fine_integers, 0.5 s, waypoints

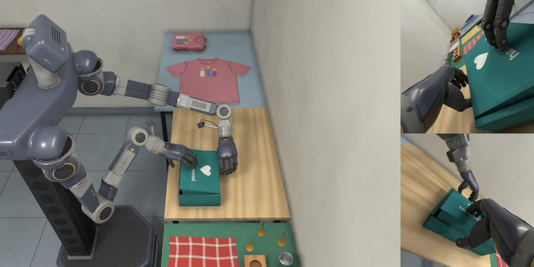R 440 27 95, 24 0 -97, 97 -1 24, 76, tips 15 3 124, 21 93 126, 4 94 125, -13 92 121, -27 92 108. L 608 35 48, 1 -24 -97, -5 97 -24, 36, tips 15 -21 124, 21 -72 125, 4 -73 125, -12 -73 122, -28 -75 110. Base. Camera 523 -896 1178, -1 71 -70, 100 0 -1
44040,2670,9467,20996,20801,2590,7571,1474,257,12443,2129,9255,12565,369,9402,12537,-1261,9185,12139,-2750,9201,10823,60755,3498,4819,-779,31097,-3816,3614,1492,-2133,12435,2118,-7232,12510,369,-7262,12547,-1209,-7262,12173,-2764,-7517,10958,0,0,0

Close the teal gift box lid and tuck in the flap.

43366,2654,7532,21554,21364,1482,7085,1482,268,12446,2124,9009,12541,475,8784,12536,-1262,9136,12173,-2748,9240,10831,60777,3494,4789,-780,31098,-3817,3601,1540,-2129,12440,2123,-7238,12508,370,-7192,12504,-1211,-7256,12176,-2769,-7498,10958,11,18,2
